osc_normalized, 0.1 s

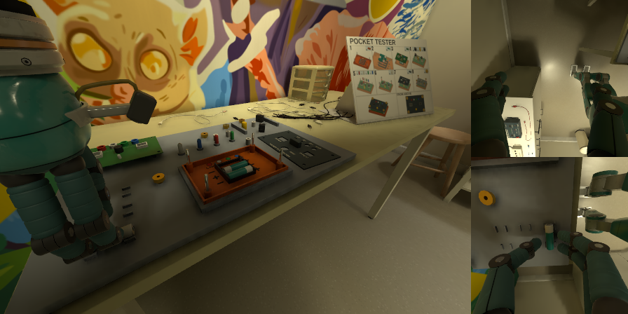R 355 17 50, 0 0 -100, -100 0 0, 25, tips 0 -21 146, 12 21 147, -12 20 147. L 338 506 386, 0 0 -100, 0 -100 0, 126, tips 0 75 145, 12 -74 147, -12 -74 147. Base. Head -31 31. Camera 174 -47 205, 73 -44 -51, -52 -86 0

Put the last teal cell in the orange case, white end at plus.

[-0.002, 0.001, 0.000, 0.000, 0.000, 0.000, 0.61, 0.000, 0.000, 0.000, 0.000, 0.000, 0.000, 0.000, 0.000, 0.000, 0.000, 0.000, 0.000, 0.000, 0.000, 0.000, -1.00, 0.000, 0.000, 0.000, 0.000, 0.000, 0.000, 0.000, 0.000, 0.000, 0.000, 0.000, 0.000, 0.000, 0.000]
